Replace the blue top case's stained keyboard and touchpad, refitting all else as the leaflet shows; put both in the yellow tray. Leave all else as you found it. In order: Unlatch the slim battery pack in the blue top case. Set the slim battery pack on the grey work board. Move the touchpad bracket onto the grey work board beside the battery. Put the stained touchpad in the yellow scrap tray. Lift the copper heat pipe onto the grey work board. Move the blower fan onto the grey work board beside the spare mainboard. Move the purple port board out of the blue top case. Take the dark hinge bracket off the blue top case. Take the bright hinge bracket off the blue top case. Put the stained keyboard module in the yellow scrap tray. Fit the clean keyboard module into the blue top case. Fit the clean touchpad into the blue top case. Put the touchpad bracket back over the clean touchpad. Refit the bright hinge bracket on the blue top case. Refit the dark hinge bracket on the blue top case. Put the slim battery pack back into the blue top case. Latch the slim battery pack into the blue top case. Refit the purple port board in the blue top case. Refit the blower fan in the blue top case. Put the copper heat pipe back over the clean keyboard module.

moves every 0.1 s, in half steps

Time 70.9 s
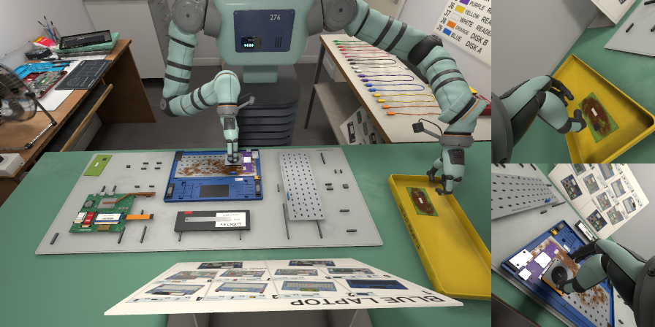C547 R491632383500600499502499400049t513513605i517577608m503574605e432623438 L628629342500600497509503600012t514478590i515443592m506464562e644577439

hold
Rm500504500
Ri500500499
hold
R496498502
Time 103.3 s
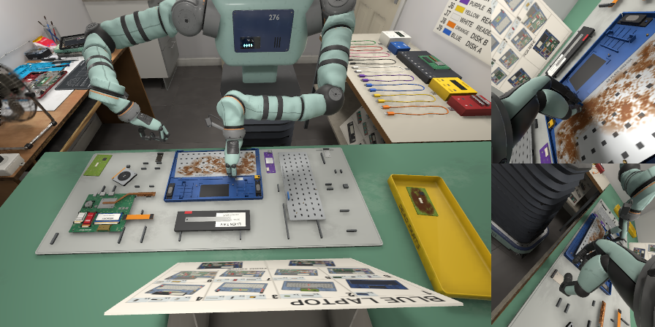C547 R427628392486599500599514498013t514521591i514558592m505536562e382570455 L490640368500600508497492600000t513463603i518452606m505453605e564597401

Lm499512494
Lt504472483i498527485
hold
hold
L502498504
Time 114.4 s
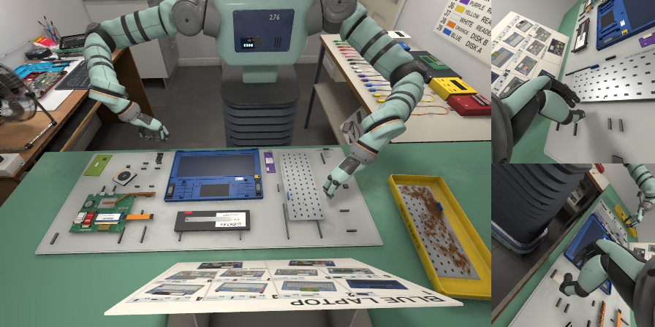C547 R427628392486599500599514498013t514521591i514558592m505536562e382570455 L559630343500600504579497561015t512474605i518447605m503447605e622586412

L436498509496552500500
L432498511498552500500
L430498511498552500500
L432498509496546500500
L438498509498536502500
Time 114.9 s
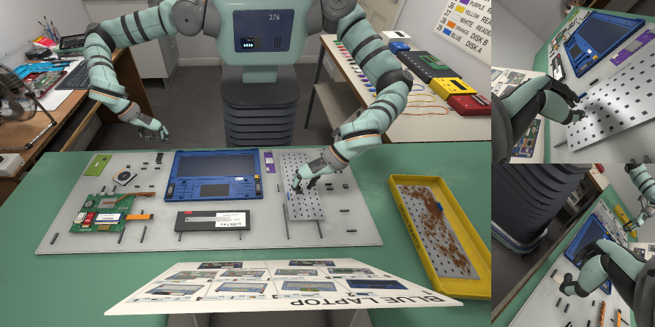C547 R427629392486599500599514498013t514521591i514558592m505536562e382570455 L540631345502600500598498517015t512474605i518447605m503447605e608587403

L452498507498526502500
L466498505498516500500
L482496506498508500500
hold
L502498502
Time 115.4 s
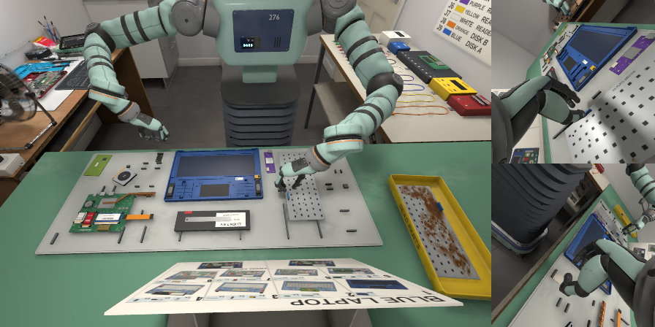C547 R426629392486599500599514498013t514521591i514558592m505536562e382570455 L531631346501600499600499503015t512474605i518447605m503447605e601588400

hold
hold
hold
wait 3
L504496502
hold
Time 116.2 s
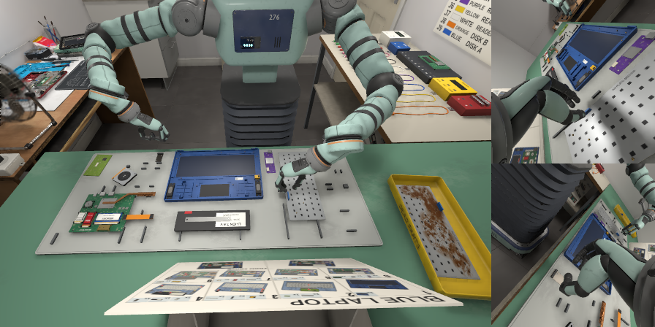C547 R427629392486599500599514498013t514521591i514558592m505536562e382570455 L532631346501600499600499503015t512474605i518447605m503447605e601588400

L504498502
hold
hold
L502512502502500502500
L502526500502502504500
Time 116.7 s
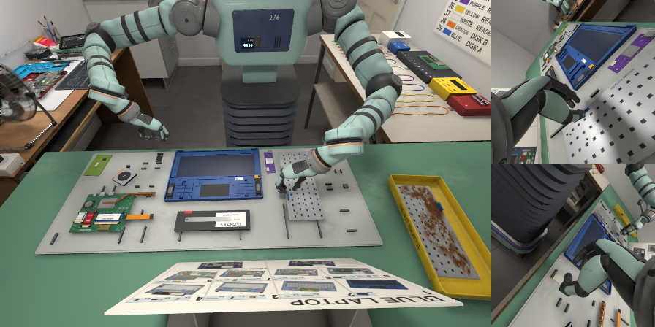C547 R426629392486599500599514498013t514521591i514558592m505536562e382570455 L532633346500600500600500503015t512474605i518447605m503447605e601589401

L502528500
L502526500
L502520502
L502510502
L502502502500500500500
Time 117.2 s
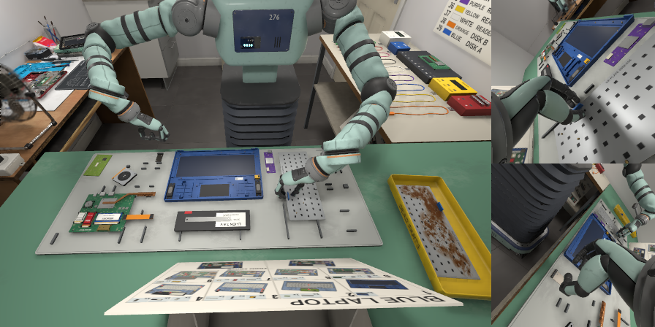C547 R427628392486599500599514498013t514521591i514558592m505536562e382570455 L532639345499600500600501502015t513474604i518447605m503447605e599592402

L502502502
hold
hold
Lt500495500i500505500m500505500
hold
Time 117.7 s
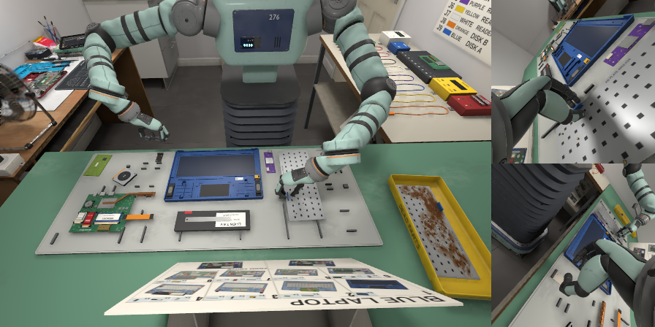C547 R427629392486599500599514498013t514521591i514558592m505536562e382570455 L532639345499600500600501502011t512473605i518449606m503449605e599592401

Lt500495500i500505500m500505500
Lt500495500i500506500m500505500
Lt501495500i500501500m500501500
Lt501494500
Li500501499m500501499
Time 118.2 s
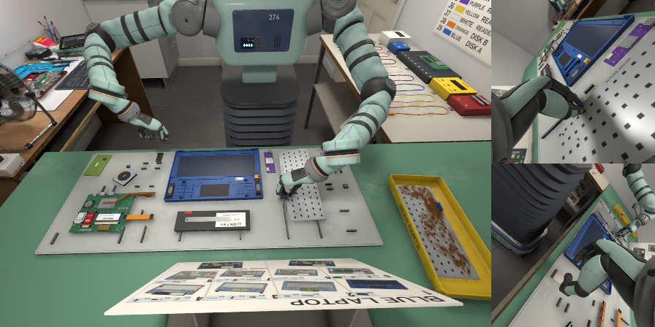C547 R426629392486599500599514498013t514521591i514558592m505536562e382570455 L532639345499600500600501502002t512467605i518452606m503452606e599592401

Lt501488495i499511496m500506497
Lt503477488i498520492m501510496
Lt505469480i498525487m501513493
Lm501512494
L504498502
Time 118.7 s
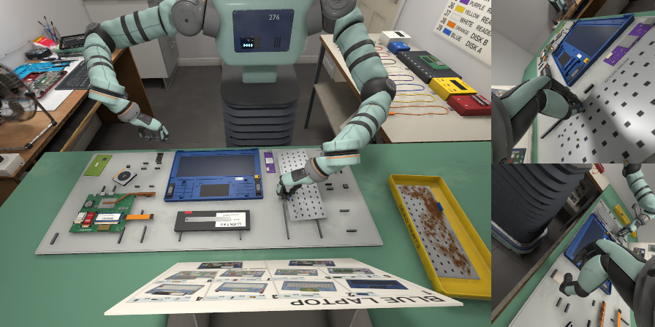C547 R426629392486599500599514498013t514521591i514558592m505536562e382570455 L532639345499600500600501502000t513464604i517455605m503455605e599592402

Li498524487
hold
hold
R486498498500508498500 L502496502
R472502494500518498500 L502492502
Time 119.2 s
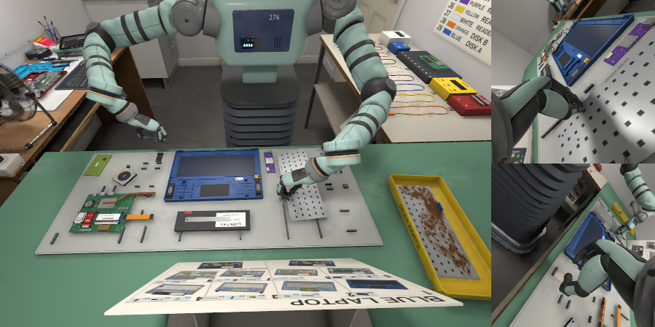C547 R424629391487599501599513494013t514521591i514558592m505536562e382570456 L532639345499600500600501502000t513464603i518455606m503455605e599592402

R460504491498530498500 L502488502
R450504489498538496500 L502484502
R448504489498546496500 L502474504
R448506491498550496500 L500462504500498500500
R450504491498550496500 L494448502502494500500
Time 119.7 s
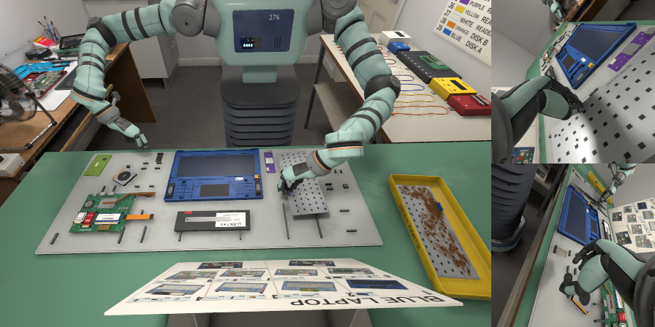C547 R410631388492600504589509455013t514521591i514558592m505536562e381568463 L532633345499600500600501504000t513465604i518455606m503455604e601590401

R454504491496552496500 L486440504502486500500
R456504491496552496500 L468454507502474500500
R456504491496552496500 L454476511504462500500
R456504491494552498500 L452490511504458502500
R456504491494552498500 L456496511502456502500
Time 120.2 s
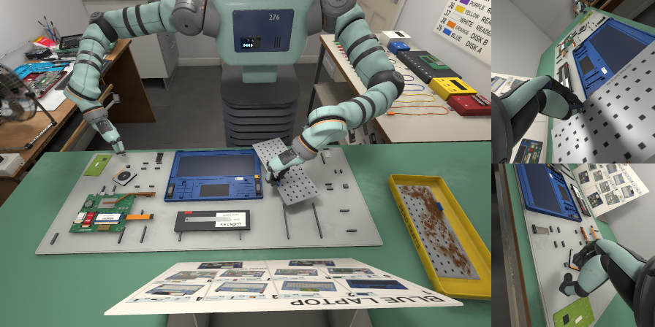C547 R399633385498600504560504420013t514521591i514558592m505536562e381566470 L522625347499600502595500530000t513465604i518456606m503455604e601586399

R456504491494552498500 L464498513502456502500
R456504491494552500500 L468498515504456502500
R452504491494550500500 L470498517504456502500
R450504489494548500500 L472498518504456502500
R452504489494544500500 L472498520504454502500
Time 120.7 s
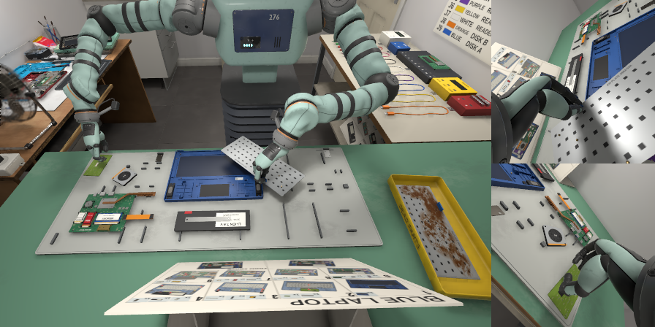C547 R384635381501600498511498401013t514521591i514558592m505536562e381562472 L512625351496600504572500570000t513465604i518456605m504455604e597587398

R456504491496536500500 L472498524502454502500
R466502493498526502500 L472498526502456502500
R474500496498516502500 L470498527502456504500e460526501
R486498500498508502500 L467498531502456504500
R498498502 L463498533502456504500
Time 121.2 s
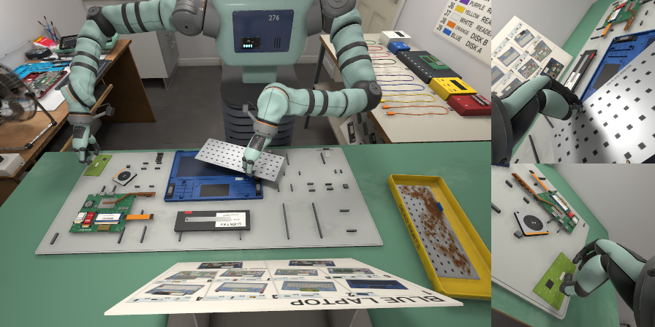C547 R377637380500600496494497400013t514521591i514558592m505536562e381562471 L504626358492600504540500592000t513465604i518456605m504455604e588593399

L457500537502454502500
L453504539502456502500
L451514539502460504500t504470482i498524486m501510495
L455526535500466502500
L476530524500478502500
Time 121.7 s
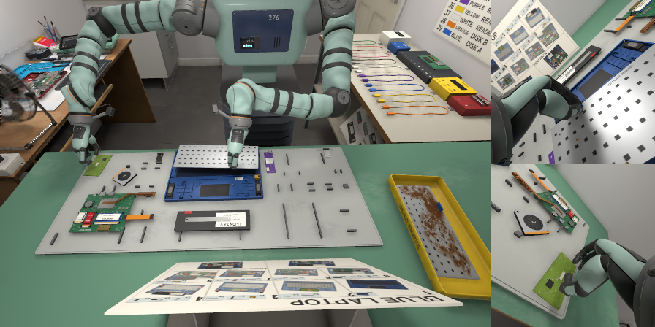C547 R377637380500600496494496400013t514521591i514558592m505536562e381562471 L490631368489599501500499600000t513465604i518456605m506455604e570600402

L494528512500490502500
L502516506
L502502502
hold
hold
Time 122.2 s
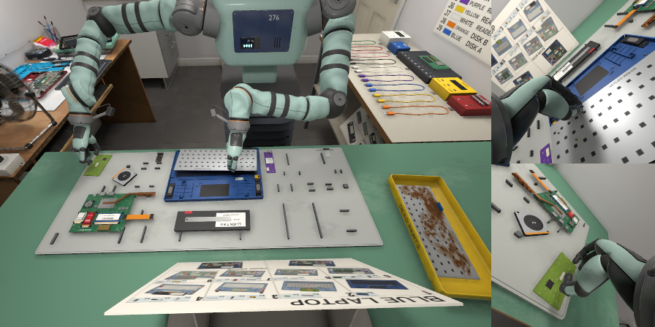C547 R377637380500600496494496400013t514521591i514558592m505536562e381562471 L490634368488599500498499600000t513465604i517457605m506455604e568602404

hold
hold
hold
L498502502504498500500
L496508502506494500500
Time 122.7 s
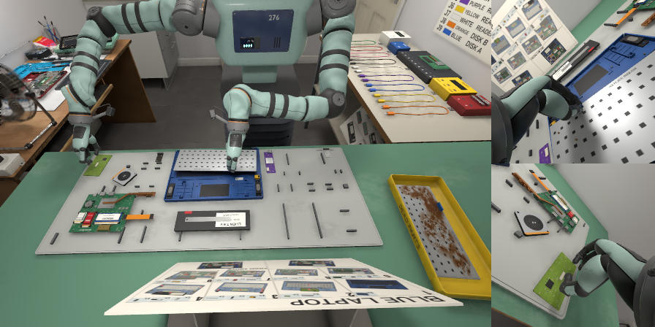C547 R377637380500600496494496400013t514521591i514558592m505536562e381562471 L489635368488599502497497600000t513465604i517457605m506455604e568602404

L496514502506494502500
L500516502504496502500
L502514502
L502510502502498500500
L502504500
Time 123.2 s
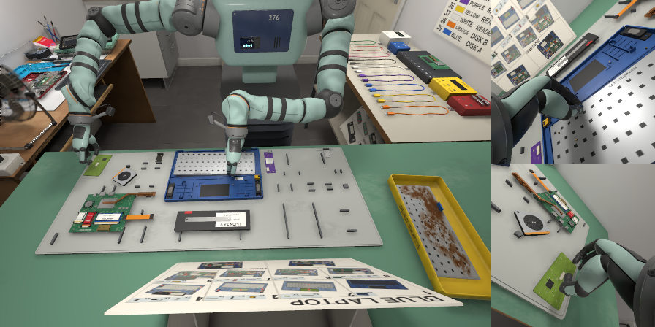C547 R377637380500600496494496400013t514521591i514558592m505536562e381562471 L489639368488599505493494600000t513465604i517457605m506455604e566603406

L502500498t505469482m498511495
hold
L502498498498498502500
L502500498
L502500500500496500500t506468481i498522487m497511494
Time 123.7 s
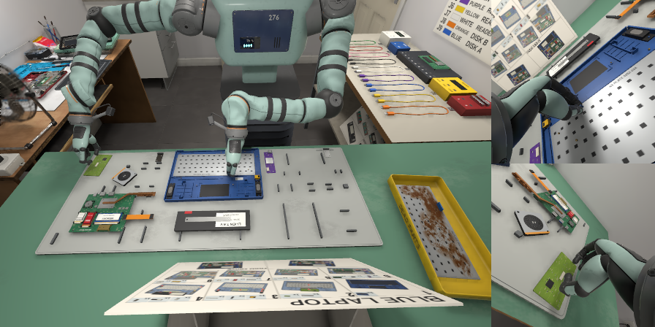C547 R377637380500600496494496400013t514521591i514558592m505536562e381562471 L489640367487599504492495600000t513466604i517457605m507456604e566603406

L504498500498496500500
hold
L506500502498500500500e502494496
L508500504
L508500504
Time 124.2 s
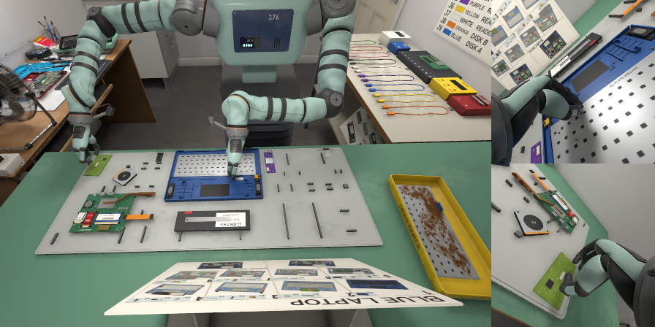C547 R377637380500600496494496400013t514521591i514558592m505536562e381562471 L490640367488599502491497600000t513466604i518457605m507456604e567603405

L508500502500502498500
Li497521488m497512493
hold
L502498502t506468481m498511494
Lm499509496
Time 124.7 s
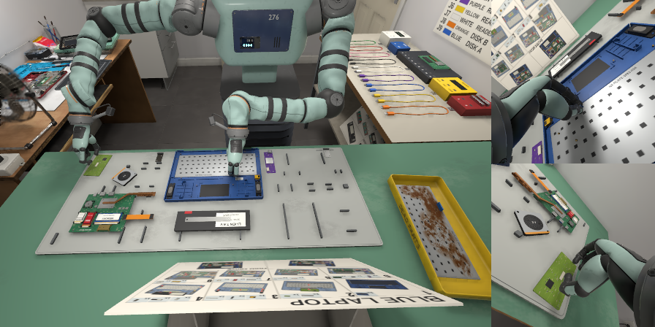C547 R377637380500600496494496400013t514521591i514558592m505536562e381562471 L490640367489599502492497600000t513466604i518457605m502456604e567603405

Li497520488m500507497
Lm502505498
Lt505475487i498516492m501504498
Lt501491497i499506498m500502500
Lt500501500i501500500m499500500
Lt500502500i501499500m499499500
Lt500501500i501498500m499498500
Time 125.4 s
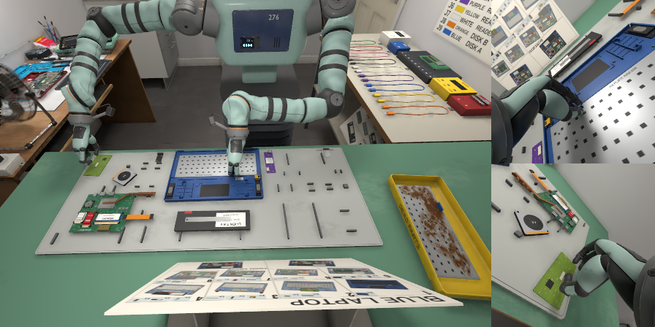C547 R377637380500600496494496400013t514521591i514558592m505536562e381562471 L490640367489599502492497600001t512469604i519455605m502455604e567603405

Lt500501500i500498500m500497500
Lt500504499i500494499m500494500
Lt500505500i500494500m500493501
Lt500503500i499495500m500493501
Lm501494502
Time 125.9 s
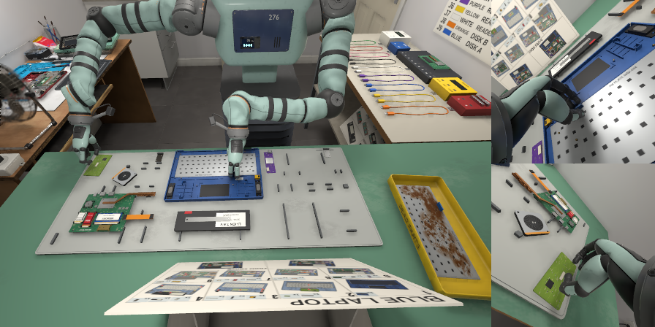C547 R377637380500600496494496400013t514521591i514558592m505536562e381562471 L490640368489599502492497600011t512473604i518449605m502450604e567603405

hold
Lm502495502
Lm502497502
Lm500502500
hold
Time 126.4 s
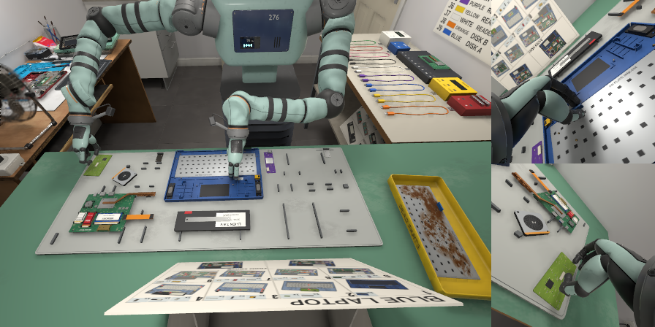C547 R377637380500600496494496400013t514521591i514558592m505536562e381562471 L490640367489599502492497600013t512473604i518449605m504446606e567603405

Re500508500 Lm499503499
Re504536512
Re512572524
Re518584522
Re524588516 L502498504
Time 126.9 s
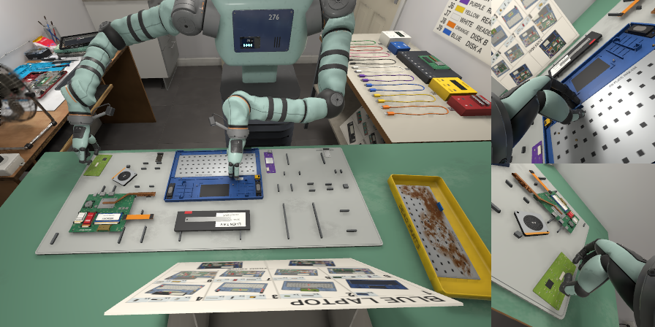C547 R377637380500600496494496400013t514521591i514558592m505536562e383574475 L490640368489599502492497600012t512473604i518449605m503448605e567603405

Re528586508
Re528574502
hold
Re506514498
hold
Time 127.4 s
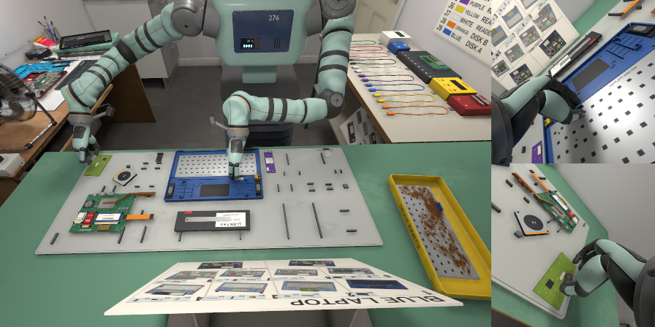C547 R377637380500600496494496400013t514521591i514558592m505536562e388589477 L490640367489599502492497600012t512473604i518449605m503448605e567603405

hold
R500512502 L502484502
R500526502500500498500 L502470502
R502528502 L502460502
R502524502 L502454502
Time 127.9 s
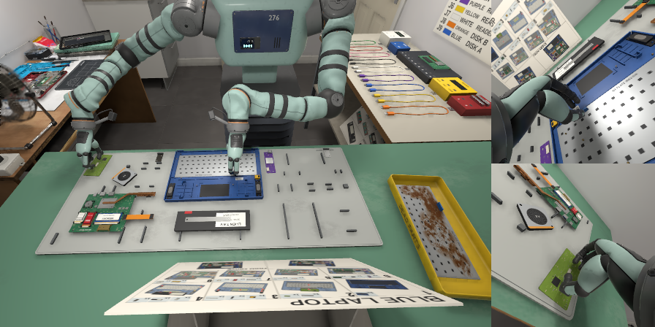C547 R377642380501600496494497400013t514521591i514558592m505536562e389592476 L490634368489599502492497600012t512473604i518448605m503449605e567603405

R502516502 L502460502
R502508502 L500470502
R502502502 L500482502498500500500
L502492502
Ri500499499
hold
Rt500500501
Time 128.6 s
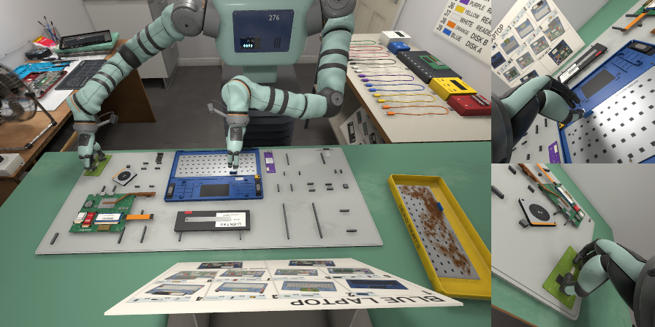C547 R377644380501600497494497400013t514521590i514557591m505536562e390593476 L491629368489599502492498600012t512473604i518448605m503449605e566602404

hold
Rt500505501i500496501
hold
Ri500495500
Ri501495500
Ri501495500
Rt500497500i500499500
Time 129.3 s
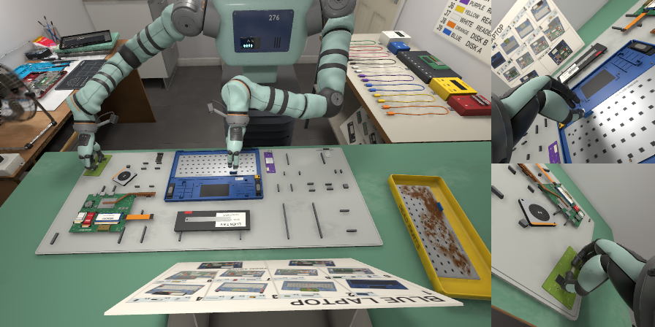C547 R377644380501600496494496400006t514525591i515552592m505536562e390593476 L491629368489599502492497600012t512473604i518448605m503449605e565602404

Rt500500498i500497498m500500499
Rt500502498m500500497
Ri501496498
Rm500500497
Rm500500497
hold
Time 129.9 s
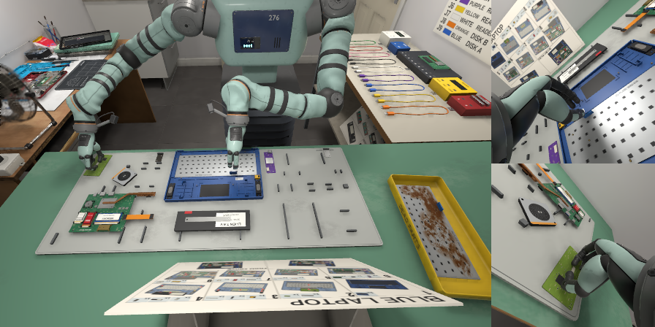C547 R376645380501600496494496400006t514525590i515552591m505536557e390593476 L490629368489599502492497600012t512473604i518448605m503449605e566602404

Rm500500497
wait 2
R502496502m500501499
R502494502
R502492502
R502490502
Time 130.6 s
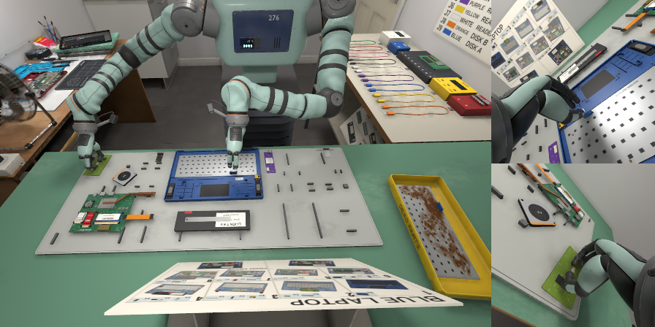C547 R376644380501600497494497400007t514525590i515552591m505537555e390593476 L490629368489599502492497600012t512473604i518448605m503449605e566602404

R502490502
R502490502
R502490502
hold
hold
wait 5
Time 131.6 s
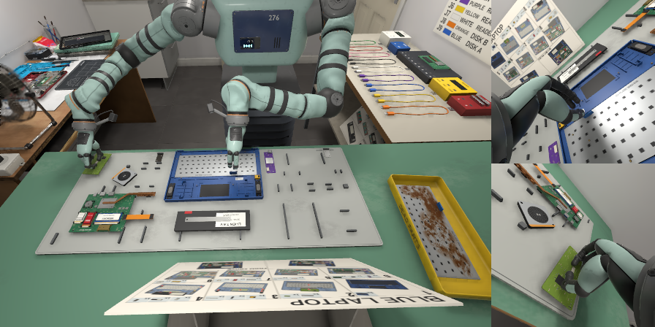C547 R377643380501600496494496400007t514525590i515552591m505537555e390592476 L490629368489599502492497600012t512473604i518448605m503449605e566602404

R502494502 L516494502500500498500e510494496
R502490502 L532492503500500496500
R502486502 L548490503498500492500
R502484502 L560490505498500490500
R504474502 L562490503498500490500
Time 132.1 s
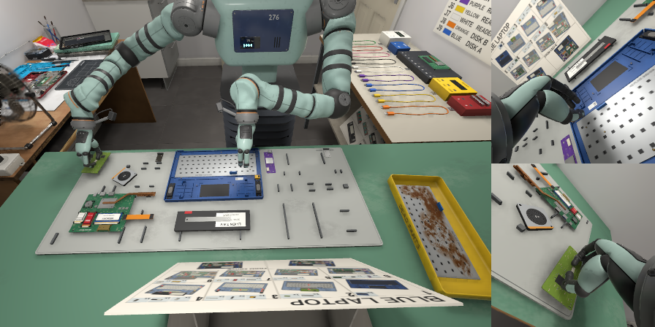C547 R376641380501600496494496400007t514525590i515552591m505537555e389591476 L500627368494600501492499600012t512473604i518448605m503449605e572603405

R510466502 L556492503498500490500
R530468503 L544492503500500492500e524500500
R552474501 L530494503500500494500e516498498
R562484501500498500500 L516496502e508498498
R566492501
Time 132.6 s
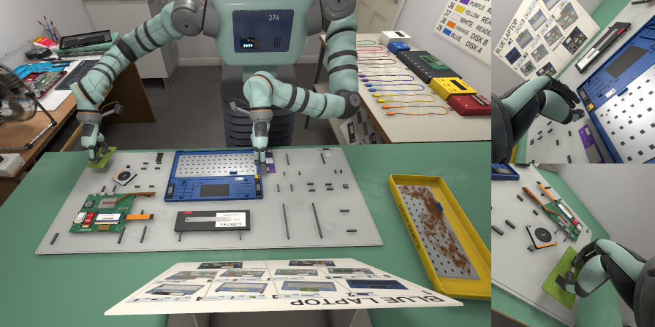C547 R386635380500600496494496400007t514525590i515552591m505537555e388588478 L510626368500600500492500600012t512473604i518448605m503449605e579604405

R568494501500498500500e508518496
R566496503
R566496501500498500500 L502496502
R568496501500496498500
R568496501
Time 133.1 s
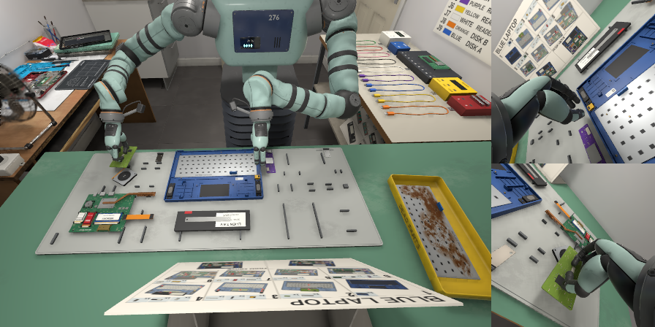C547 R404634379500600497496497400007t514525590i515552591m505537555e390593476 L510626368500600500492500600012t512473604i518448605m503449605e579604405

R568498501500498500500
R568496501
R566496503500496500500e514526482
R566496503
R568496501
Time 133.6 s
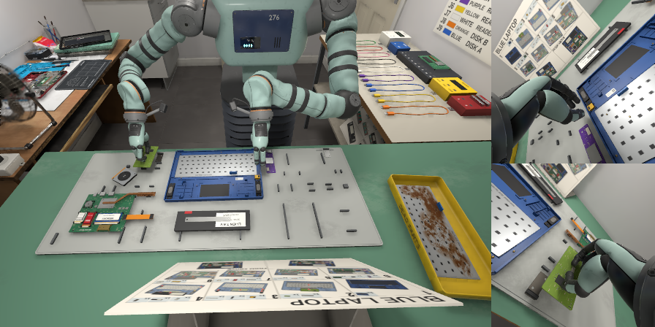C547 R422634379500600496498496400007t514525590i515552591m505537555e393599472 L510626368500600500492500600012t512473604i518448605m503449605e579604405

R568498501500496500500
R568498501
R568496501
R566496503500498498500
R566496503500496498500
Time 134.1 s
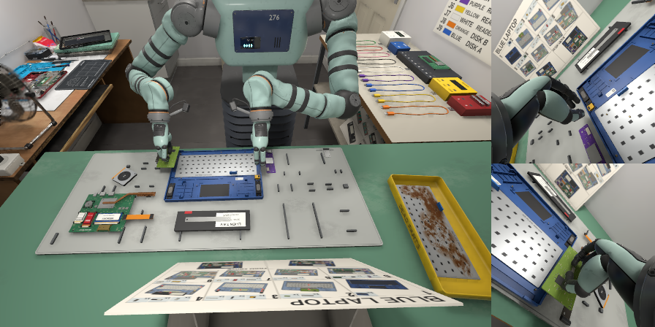C547 R441635379500600497500497400007t514525590i515552591m505537555e399607464 L510626368500600500492500600012t512473604i518448605m503449605e579604405

R568496501
R568496501500498500500
R566496501
R566498501500498500500
R568500501500496500500
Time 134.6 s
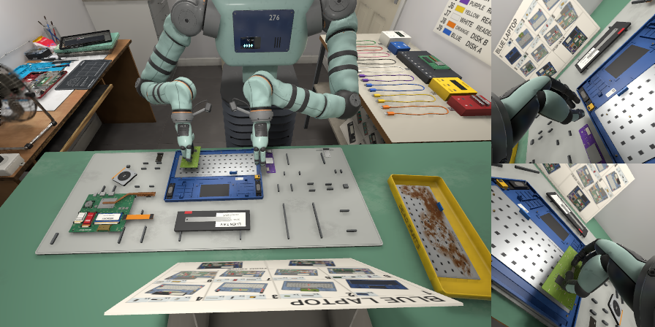C547 R459635379500600496502496400007t514525590i515552591m505537555e409615454 L510626368500600500492500600012t512473604i518448605m503449605e579604405

R566504503
R560512503
R540524503
R518530502
R504526502
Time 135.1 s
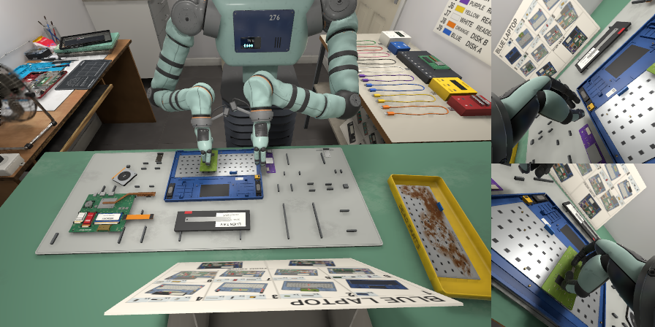C547 R471639379500600497503497400007t514525590i515552591m505537555e418621451 L510626368500600500492500600012t512473604i518448605m503449605e579604405

R500518502
R500508502
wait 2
Rt500501499i500498499
Rt501500500i500499500
Rt500499500i500501500
Rt500498500i500502500
Rt500497501i500503500
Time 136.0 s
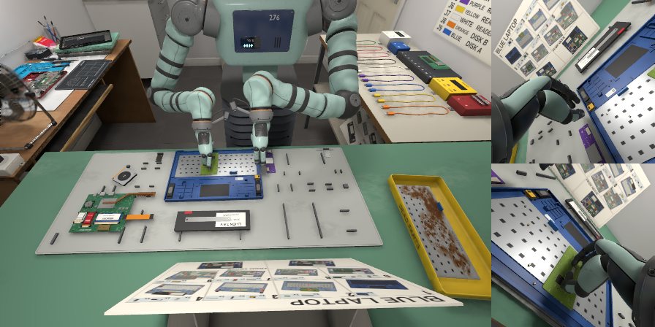C547 R471643379500600497503497400008t515524590i515552591m505537555e417621452 L510626368500600500492500600012t512473604i518448605m503449605e579604405

Rt499496501i499504500
Rt499496500
Ri500502500
hold
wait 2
Lt500501501i500498501
